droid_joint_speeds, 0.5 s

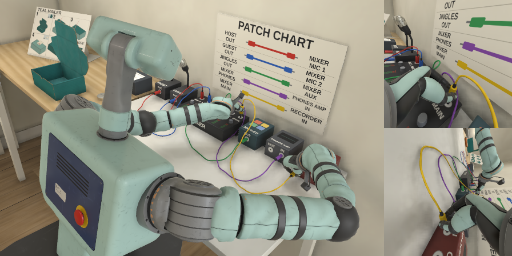R joints 77 58 -67 81 114 -43 -63, 678 -168 822, 52 0 -85, 0 100 0, 3, tips 13 28 104, 14 51 105, 5 37 56. L joints 69 24 -31 62 11 -76 154, 813 182 879, 80 -28 -53, -33 -94 0, 2, tips 13 -29 105, 13 -51 106, 5 -37 56. Torso joints 164. Base. Camera -216 -560 1554, 60 60 -53, 72 -69 3

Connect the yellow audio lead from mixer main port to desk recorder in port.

[0.01, -0.08, 0.04, -0.16, 0.08, -0.07, -0.09, 1.00, 0.003, 0.034, -0.018, 0.006, -0.030, -0.017, 0.001, 0.000, -0.004, 0.01, 0.01, -0.08, -0.06, -0.01, 0.08, 0.06, 1.00, 0.005, -0.029, -0.016, 0.006, 0.028, -0.015, 0.000, -0.001, -0.006, -0.001, 0.000, 0.000, 0.000]
